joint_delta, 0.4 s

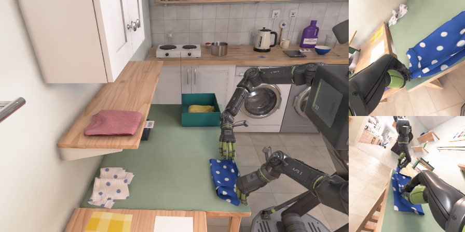R joints 71 42 -111 87 5 34 58, 435 -40 862, 1 57 -82, 11 81 57, 0, tips 16 42 124, 23 52 126, 8 48 125, -13 46 122, -28 49 109. L joints 77 55 -110 125 25 -66 91, 420 197 860, -1 1 -100, -100 -1 1, 0, tips 16 -43 124, 22 -53 127, 5 -43 124, -12 -47 122, -28 -49 110. Torso joints 460. Base. Camera 648 851 1625, 6 -86 -51, -100 -5 -3

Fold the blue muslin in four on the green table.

R481499511488504511484500t505536478i495475488m497490494r500500500l500500500 L491499498495490504504500t505463479i496525488m500507495r500500500l500499500 B500500500
